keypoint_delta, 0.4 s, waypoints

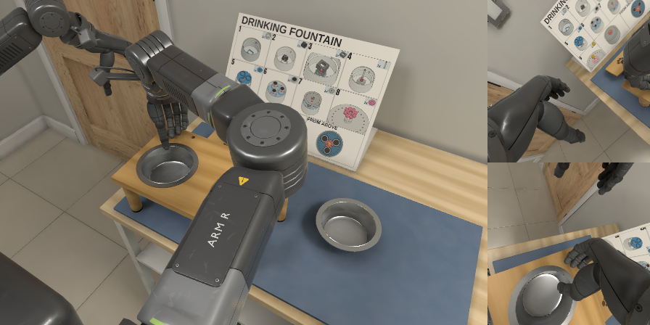R -184 535 604, 5 95 -30, -16 31 94, 38, tips 15 19 125, 22 71 125, 4 72 125, -12 76 121, -27 75 110. L -289 480 746, 0 100 0, -71 0 -70, 85, tips 15 3 125, 21 -97 126, 4 -96 126, -13 -97 121, -28 -96 106. Base. Camera 681, -2 71 70, 100 2 0

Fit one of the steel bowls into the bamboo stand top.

R500483503501498493499503507t501500500i498512500m500503500r500499501l500502500 L500501501504500503497500497t500500500i500500500m500500500r500500500l500498500 B500500500
